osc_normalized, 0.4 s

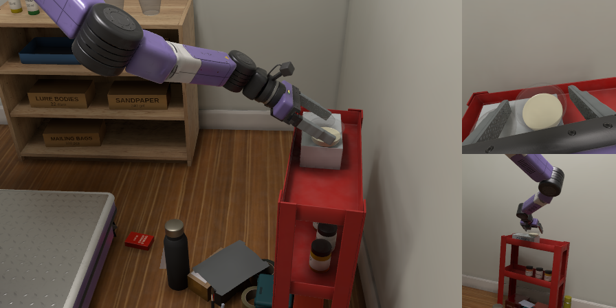R 1020 -4 619, 85 -1 -53, -2 -100 0, 104. Camera 853 -1076 1256, -5 83 -56, 100 6 -1

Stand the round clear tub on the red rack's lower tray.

[0.000, -0.001, -0.003, 0.000, 0.000, 0.000, -0.78]
